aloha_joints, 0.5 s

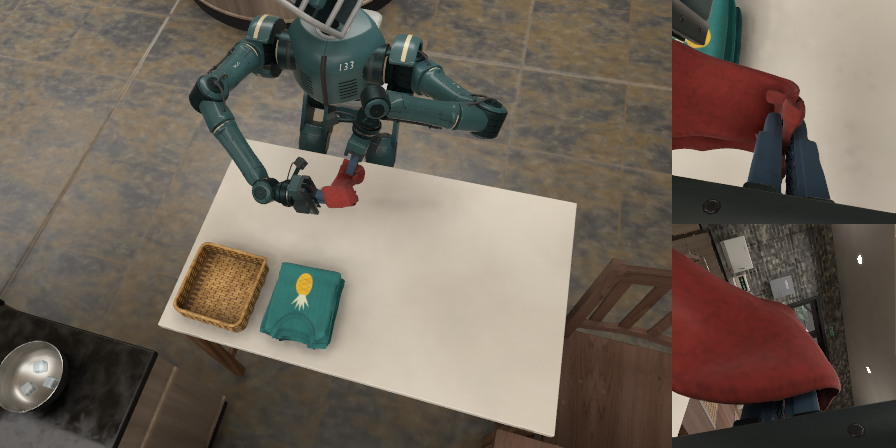R joints 111 7 -126 72 -109 -50 -42, 534 164 327, 1 98 21, 1 -21 98, 4. L joints 109 51 -74 116 -78 92 -27, 417 155 286, 33 -23 -92, -94 5 -35, 5. Torso joints 309. Base. Camera 1118 411 1407, -42 -20 -88, -28 96 -8
[1.910, 0.894, -1.292, 2.025, -1.353, 1.612, -0.466, 0.05, 1.942, 0.121, -2.198, 1.254, -1.894, -0.881, -0.727, 0.03, 0.309, 0.000, 0.000, 0.000]

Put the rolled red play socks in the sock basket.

[1.905, 0.923, -1.285, 2.026, -1.347, 1.619, -0.493, 0.03, 1.970, 0.108, -2.234, 1.250, -1.883, -0.894, -0.343, 0.01, 0.309, 0.000, 0.000, 0.000]
